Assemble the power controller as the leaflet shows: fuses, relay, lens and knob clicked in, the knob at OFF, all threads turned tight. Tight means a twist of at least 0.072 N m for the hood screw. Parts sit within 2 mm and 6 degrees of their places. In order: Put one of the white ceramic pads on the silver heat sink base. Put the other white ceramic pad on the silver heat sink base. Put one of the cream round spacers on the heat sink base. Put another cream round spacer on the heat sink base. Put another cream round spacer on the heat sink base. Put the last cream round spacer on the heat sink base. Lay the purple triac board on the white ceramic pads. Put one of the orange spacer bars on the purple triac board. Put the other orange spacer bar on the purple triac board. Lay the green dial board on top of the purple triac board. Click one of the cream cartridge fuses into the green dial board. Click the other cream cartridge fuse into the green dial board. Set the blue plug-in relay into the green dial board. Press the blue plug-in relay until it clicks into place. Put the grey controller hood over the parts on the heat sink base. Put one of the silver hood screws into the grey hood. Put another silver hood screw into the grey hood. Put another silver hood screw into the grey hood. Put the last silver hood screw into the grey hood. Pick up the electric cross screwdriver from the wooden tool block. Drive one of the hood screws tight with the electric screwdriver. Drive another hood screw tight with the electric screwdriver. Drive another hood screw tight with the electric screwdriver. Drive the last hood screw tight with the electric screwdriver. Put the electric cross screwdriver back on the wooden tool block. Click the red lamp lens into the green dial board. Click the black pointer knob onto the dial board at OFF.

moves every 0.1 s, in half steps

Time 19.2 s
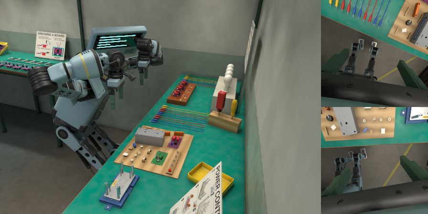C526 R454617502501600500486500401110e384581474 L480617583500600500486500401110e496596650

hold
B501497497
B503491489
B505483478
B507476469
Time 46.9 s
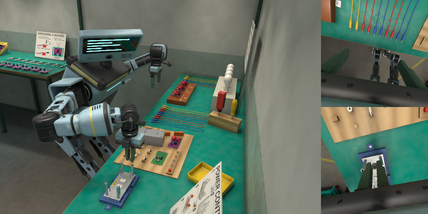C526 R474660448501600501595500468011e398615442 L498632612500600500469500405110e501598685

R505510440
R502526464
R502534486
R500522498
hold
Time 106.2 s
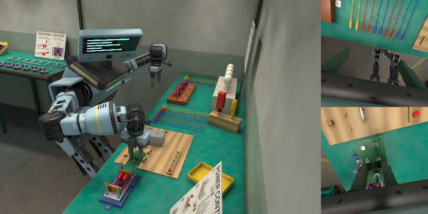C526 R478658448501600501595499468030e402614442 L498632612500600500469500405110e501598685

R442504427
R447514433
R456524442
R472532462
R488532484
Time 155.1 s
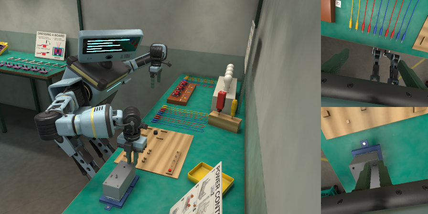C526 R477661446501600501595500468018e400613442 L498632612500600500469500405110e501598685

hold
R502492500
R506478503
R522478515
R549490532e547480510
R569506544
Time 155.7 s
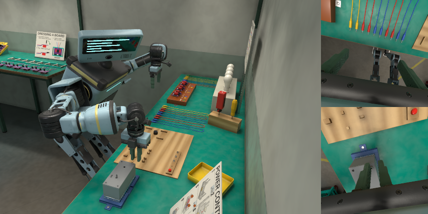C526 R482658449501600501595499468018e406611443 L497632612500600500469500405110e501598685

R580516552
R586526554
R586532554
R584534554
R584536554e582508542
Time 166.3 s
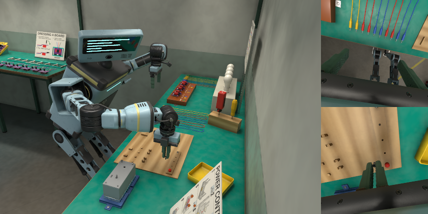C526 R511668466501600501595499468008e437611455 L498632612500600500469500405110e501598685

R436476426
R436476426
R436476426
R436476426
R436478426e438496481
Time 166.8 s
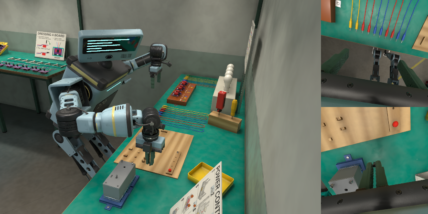C526 R494662446501600501595499468008e418611446 L498632612500600500469500405110e501598685

R436478426e439492485
R436478424
R436480424
R436482426
R436486426
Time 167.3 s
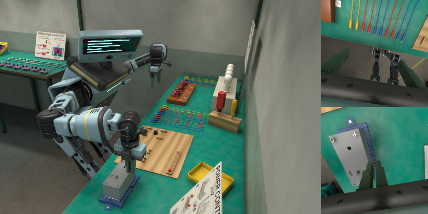C526 R476656425501600500595499468008e402611443 L498632612500600500469500405110e501598685

R443492433
R452498442
R470512464
R486520484
R496516496
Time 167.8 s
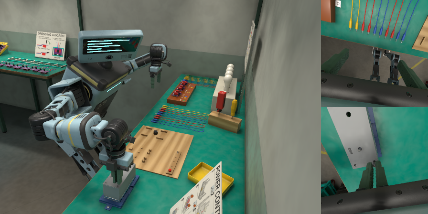C526 R466658414501600500595499468008e395614442 L498632612500600500469500405110e501598685

hold
R500500500
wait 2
R500502500
R502504500
R502508500
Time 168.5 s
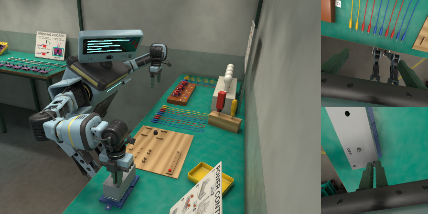C526 R467659414501600500595499468008e395614442 L498632612500600500469500405110e501598685

R500512500
R500512500e496496502
R500510500
hold
R500504500
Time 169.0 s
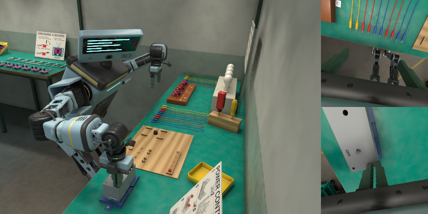C526 R466661414501600500595499468008e395614442 L498632612500600500469500405110e501598685

hold
hold
R500500500500500500510
hold
hold
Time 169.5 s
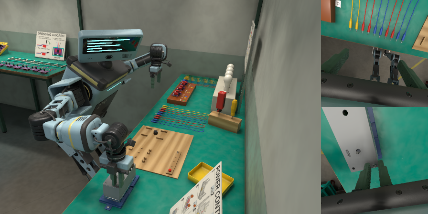C526 R466661414501600500595499468018e395614442 L498632612500600500469500405110e501598685

hold
R502492502
R504480504
R516474520
R535482544
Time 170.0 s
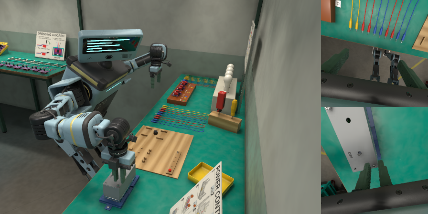C526 R469657417501600500595499468018e396613442 L497632612500600500469500405110e501598685

R551494564
R560502574
R563508578e547488508
R563512580
R563514580
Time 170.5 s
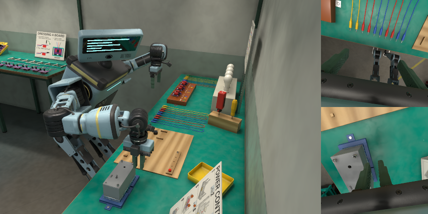C526 R486659439501600500595499468018e408610444 L498632612500600500469500405110e501598685

R563518580
R563516578
R563518578e566492524
R563518578
R563518578
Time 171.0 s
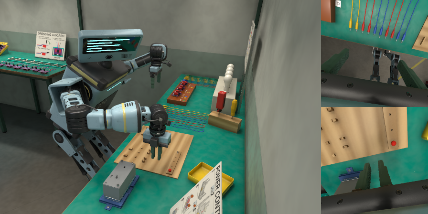C526 R504664461501600501595500468018e425610449 L498632612500600500469500405110e501598685

R563522578
R561524578
R561522578e569502544
R563524578e569502550
R562524576e566506554
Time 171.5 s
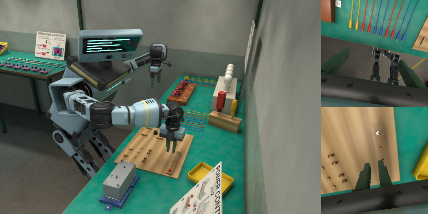C526 R521671482500600501595500468018e445611461 L498632612500600500469500405110e501598685

R556526571
R544524556
R526524533
R512518514
hold
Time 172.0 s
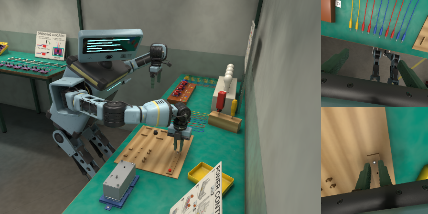C526 R530677493500600501595500468018e455615471 L498632612500600500469500405110e501598685

hold
hold
hold
R500506500
R500514500
R500518500
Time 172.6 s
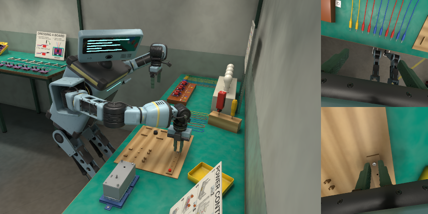C526 R529678493501600501595500468018e455616471 L498632612500600500469500405110e501598685

R500516500
hold
hold
R500500500500500500482
hold
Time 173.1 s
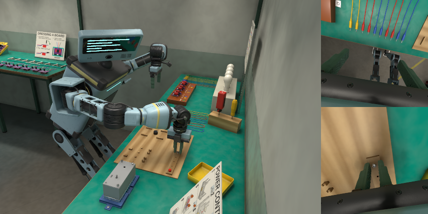C526 R529680493501600501595500468011e456617471 L498632612500600500469500405110e501598685

hold
hold
hold
hold
R500486500
R496472498
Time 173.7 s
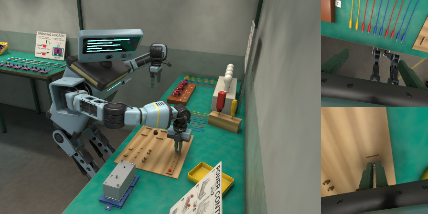C526 R529678493501600501595500468008e456616471 L498632612500600500469500405110e501598685

R484466484
R466468468
R450466448e449476452
R437466436
R430466431
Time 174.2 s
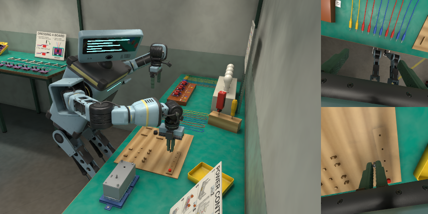C526 R517668480501600501595499468008e444611461 L498632612500600500469500405110e501598685

R430468429
R430470429
R430472431e424490461
R430472431e427488467
R430474429e427494471
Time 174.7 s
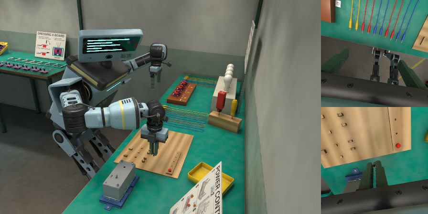C526 R497660461501600501595499468008e423609449 L498633612500600500469500405110e501598685

R430478429
R430476429
R428478429
R428480429
R428484429
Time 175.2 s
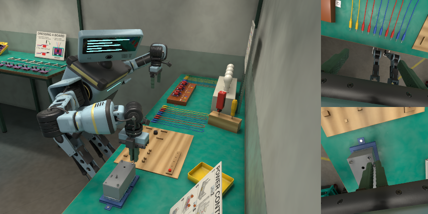C526 R477654441501600501595499468008e403611443 L498632612500600500469500405110e501598685

R430486427
R430488427
R430494429
R434506432
R441518441
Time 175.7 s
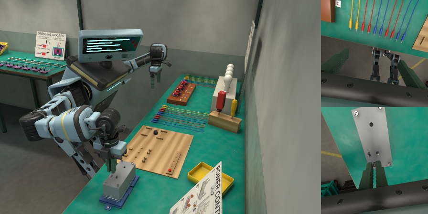C526 R458653421501600500595499468008e387615442 L498632612500600500469500405110e501598685

R464528464
R486532484
R496522496
hold
hold
hold
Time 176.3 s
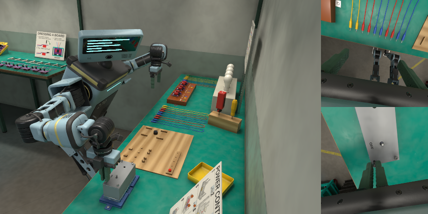C526 R454658418501600500595499468008e383617442 L498632612500600500469500405110e501598685

R502502502
R502504502
R502508500
R500510500
R500512500
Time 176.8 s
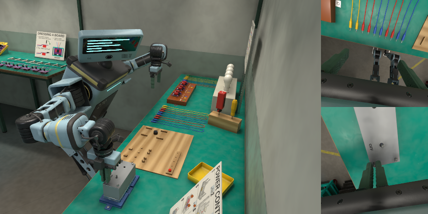C526 R455660418501600500595499468008e383617442 L498632612500600500469500405110e501598685

R500510500
R500506500
hold
hold
R500500500500500500510
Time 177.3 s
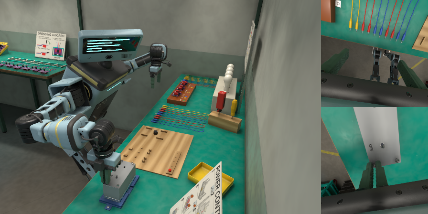C526 R455661418501600500595499468008e382617442 L498632612500600500469500405110e501598685

hold
R500500500
hold
R500494500
R500484500
R500470500
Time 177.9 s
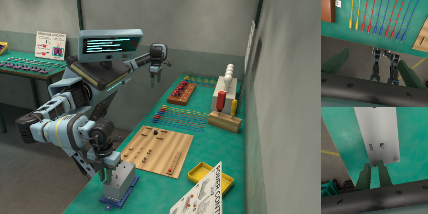C526 R455659418501600500595499468018e382617442 L498632612500600500469500405110e501598685

R500456500e506486501
R500456500e506482501 Le498496502
R500466502
R498480500
R500492500
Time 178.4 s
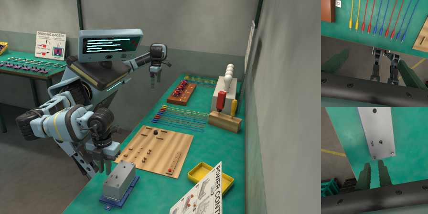C526 R455650418501600500595499468018e384614442 L498632612500600500469500405110e501597685

hold
R500500500
hold
B501502503
B502506512
B505512525
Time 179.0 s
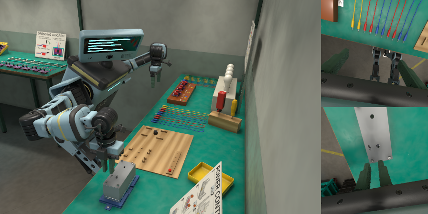C526 R460650421501600500596499471018e387614443 L498632615500600500471500404110e500597688

B507518538
B509523550
B511528559
B512532566
B513534571
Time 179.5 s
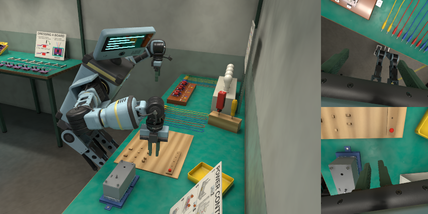C526 R505650452501600500600499492018e425614456 L500632650500600500493500400110e487597718

B513535573
B513535573
B512533571
B511531566
B511528559
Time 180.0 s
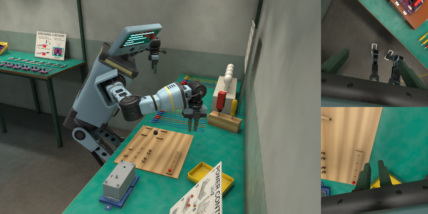C526 R549650503500600500598500519018e472614486 L491632692500600500520500402110e460597755

B509523549
B507518538
B505512526
L498498496500500500500 B503506514
hold
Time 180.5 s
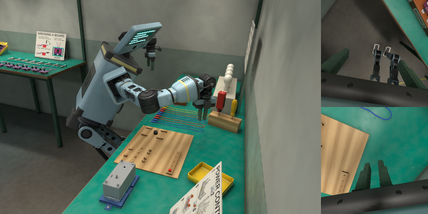C526 R563650526500600500596500530018e491614504 L485632708500600500530500405110e444597770

hold
hold
hold
hold
hold
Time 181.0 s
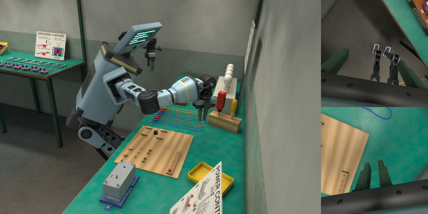C526 R562650526501600500596499529018e491614504 L485632708500600500530500405110e444597770

L500500500
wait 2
R505492509502506498500
R514482520504512496505
R528472538509522495500
R538464553513528493511
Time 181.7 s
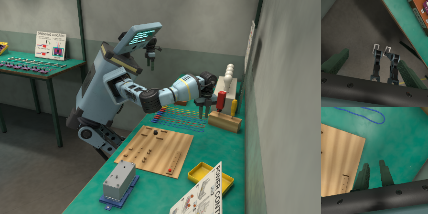C526 R566646530503600504598496520023e494612506 L485632708500600500530500405110e444597770

R545462562515532494500
R549460566515534494511
R550460568517532494500
R550460570517532494509
R550462570517532496500e537470541
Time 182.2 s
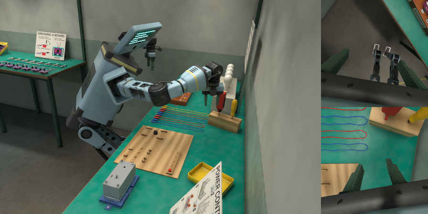C526 R579635548512598517599490488053e505607515 L485632708500600500530500405110e444597770

R552462573519532496505
R552462571519532496500
R550464570518532498500
R550466570520530498500
R549470566520530500500
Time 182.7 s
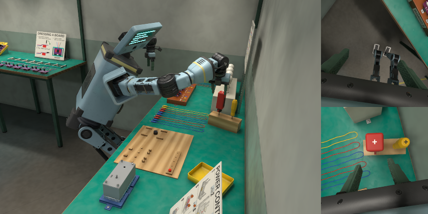C526 R594625568520593529590494457058e515601528 L485632708500600500530500405110e444597770

R540478553516526500500
R528488540514520500500
R516508522
R507522507
R502518500
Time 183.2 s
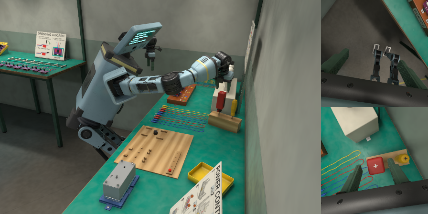C526 R600625577525590535583499444058e519601534 L485632708500600500530500405110e444597770

hold
hold
R500500500
R500502500500502500500
R500514500
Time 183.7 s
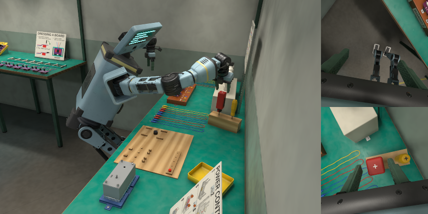C526 R600626577525590535582499443058e518601534 L485632708500600500530500405110e444597770

R500528500500500500500e495508489
R500546498e496516485
R500560498e492524481
R500568498e496526483
R500564500
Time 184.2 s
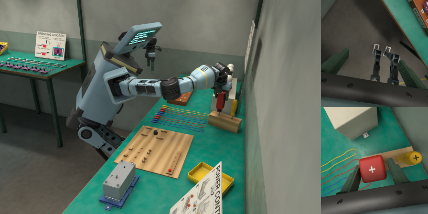C526 R600641577525590535582499443058e517606530 L485632708500600500530500405110e444597770

R498552500
R498536500
R500516500
R500504500
hold
